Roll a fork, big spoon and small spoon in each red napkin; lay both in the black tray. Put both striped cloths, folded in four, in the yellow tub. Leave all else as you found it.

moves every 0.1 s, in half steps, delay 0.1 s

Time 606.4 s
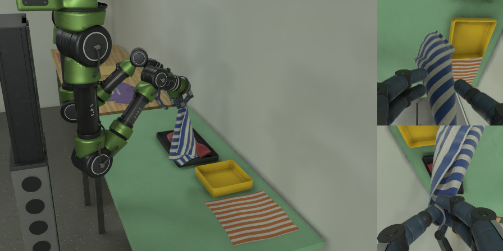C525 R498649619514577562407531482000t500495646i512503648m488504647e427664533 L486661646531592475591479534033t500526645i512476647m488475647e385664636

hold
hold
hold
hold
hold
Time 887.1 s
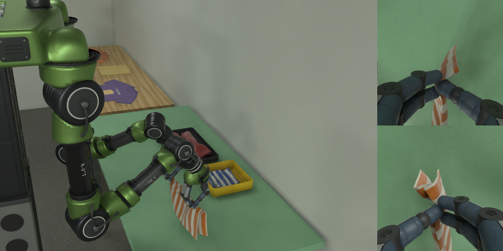C525 R511709540497600499409497459000t500495642i512506644m488507644e433685486 L489709582497600499590503544000t500505642i512494644m488494645e395685587

B501505560
L498500502 B500506568
B500507575
R496498498 B500508579
B500507581
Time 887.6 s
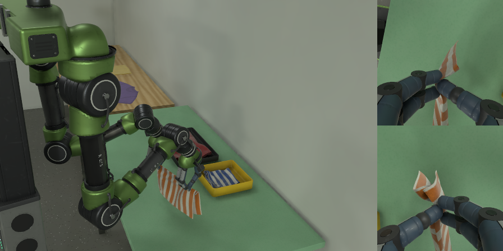C525 R505709568497600498420496440000t500495642i512506644m488507644e440685498 L474709605497600498578503563000t500505642i512494644m488494645e381685589

B500507581
B501507579
B501507574
B500506568
B500506560
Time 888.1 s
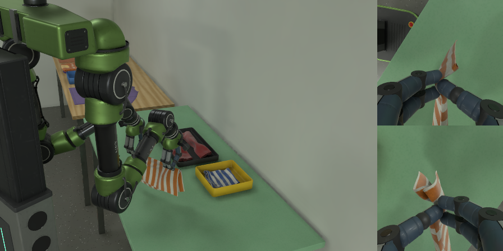C525 R488709602498600497440497420000t500495642i512506644m488506644e446685516 L447709628498600498557503582000t500505642i512494644m488494645e363685586

Rm500491496 B500505550
Rt500511495 B500504538
Ri500491497 B500502526
B501501513
Ri500490496m500493497
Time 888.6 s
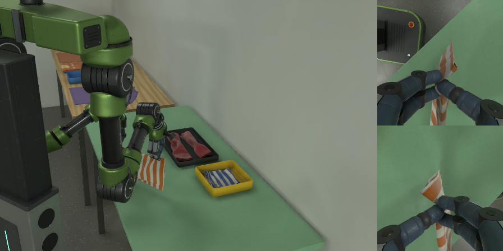C525 R473709618499600497454497411000t500496642i512506644m488503643e446685527 L429709638499600497543503590000t500505642i512494644m488494645e353685583

Rt500511494
hold
hold
hold
hold
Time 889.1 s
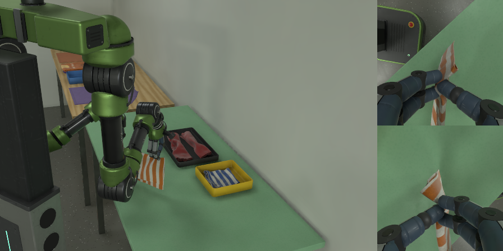C525 R473709619499600497455497411000t500496642i512506645m488503643e446685527 L429709638498600497542503591000t500505642i512494644m488494645e353685583

hold
hold
hold
hold
hold
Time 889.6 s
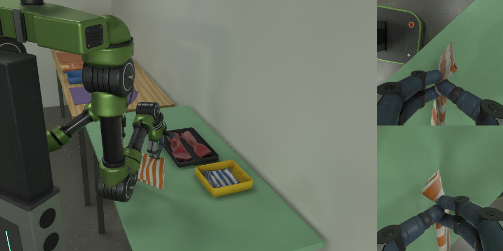C525 R473709619499600497455497411000t500496642i512506645m488503643e446685527 L429709638498600497542503591000t500505642i512494644m488494645e353685583

hold
hold
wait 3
R500512497 L498512499
R501526498 L498526499
R501538498 L500538500
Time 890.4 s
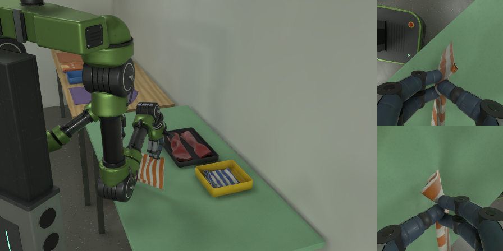C525 R473709619499600497455497411000t500496642i512506645m488503643e446685527 L429709638498600497542503591000t500505642i512494644m488494645e353685583

R503544500 L500542503498500499500
R506546509 L503544510
R509548519499500502500 L508546520497500500500
R513548531496500502500 L513548531497500500500
R517546541496500502500 L517546541496500502500
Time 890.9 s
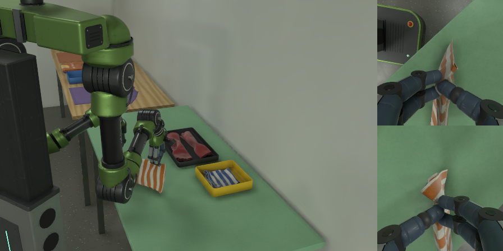C525 R474718620498600496455496411000t500496642i512506645m488503643e446685526 L429718639498600496542504591000t500505642i512494644m488494645e352685582

R520546551496500502500 L522546549494500501500
R523542558496500502500 L523544558494500501500
R525544562495500504500 L525544562494500501500
R525546562493500503500 L525546562496500502500
R525548559 L525548559495500504500
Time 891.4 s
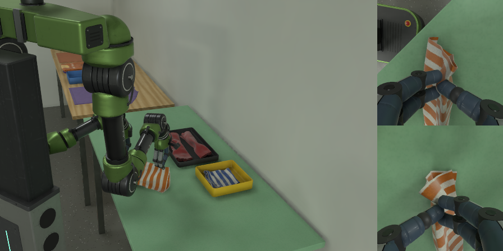C525 R478727630496600493455492411000t500496642i512506645m488503643e449685536 L434727649497600492542508590000t500505642i512494644m488494645e359685587

R523550558496500502500 L523550558
R524548553496500502500 L521548554494500501500
R520546551496500502500 L520546551
R520544545 L518544547497500500500
R516540543497500500500 L519540543
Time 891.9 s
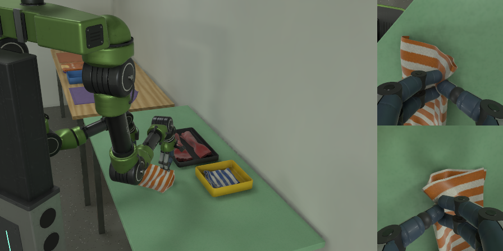C525 R483737642494599489455487411000t500496642i512506645m488503643e453682549 L439737661495599489542513590000t500505642i512494644m488494645e368682596

R517536539 L515538538499500502500
R514532536 L515532535
R513530531 L513530534
R512526528 L511526530
R508516520 L508516520
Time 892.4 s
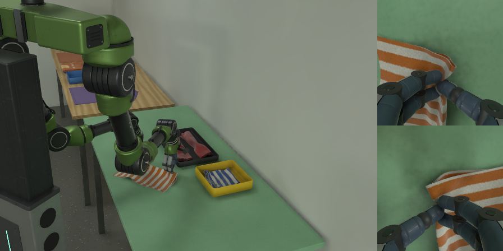C525 R487745649494599487455486412000t500496642i512506645m488503643e456679559 L442745669494599487542514590000t500505642i512494644m488494645e374680602

L503508510
hold
R498500499
hold
hold
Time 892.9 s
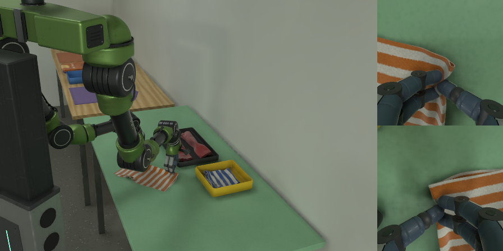C525 R488747652494599487455486412000t500496642i512506645m488503643e457677562 L443747672494599488542514590000t500505642i512494644m488494645e376678604

hold
hold
R500498500 L500500500
R500498500
hold
L500498500
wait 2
R500498500t500509495i500491496m500495497 L499498502t500490495i500509496m500508496
R500498503t500501499i500498499m500501500 Lt500498499i500502499m500502499
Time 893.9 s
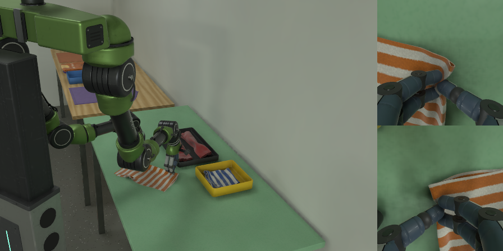C525 R488747653494599487455486412000t500496642i512506645m488503643e457677562 L444747672494599488542514590000t500505642i512494644m488494645e376678605

R502498504t500489503i500508502m500511503 L501498506t500510502i500492501m500492501
R503498507 L501498506t500511504i500491502m500492502
R503498507t500481503i500516501m500516502 L503498507t500518503i500485502m500485502
R503496507t500488502i500511501 L503496507t500511502i500489501m500489501
R502494504 L502494504m500493500
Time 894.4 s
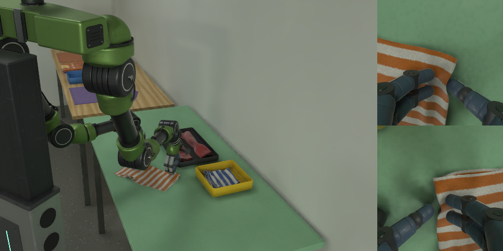C525 R489747654494599487455486412019t500481645i512518646m488517646e458677563 L444747673494599488542514590020t500520645i512482646m488482647e377678605

Rt500498500 L500494503i500498500
hold
L500496500
hold
hold
hold
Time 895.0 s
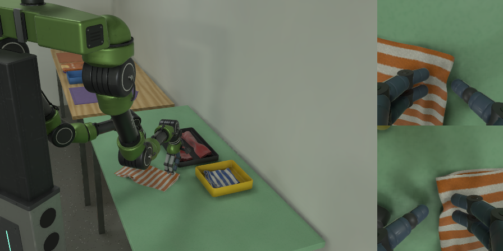C525 R489747654494599487455486412028t500477646i512522647m488522646e458676564 L444746674494599488542514590027t500523646i512478646m488478647e377678606

R500488500506500499500 L500488500504500498500
R500476503510500497500 L500478503508500496500
R500462500512500494500 L499464502512500494500
R500454500512500494500 L500454500512500494500
R498450499 L498450499
R498448499507500497500 L498448499507500497500
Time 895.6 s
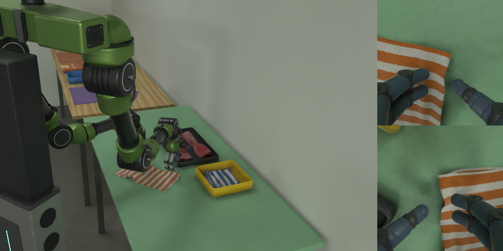C525 R489742655496600493455492411028t500477646i512522647m488522646e457678561 L445742674497600492542508590027t500523646i512478646m488478647e375679604

R498452499 L498452499
R500460497 L498460499
R500472497 L498472499
hold
R498492499
